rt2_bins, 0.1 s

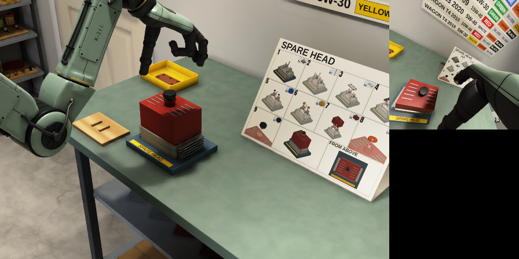R 662 -76 301, 1 0 -100, 88 -47 1, 115, tips 19 -13 147, 31 125 149, 8 125 150, -14 49 79. Base. Camera -168 -759 785, 68 51 -53, 59 -80 0

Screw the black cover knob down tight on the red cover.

0 128 127 126 129 128 131 0 128 128 128 128 128 128 128 128 128 128 128 128 128 128 128
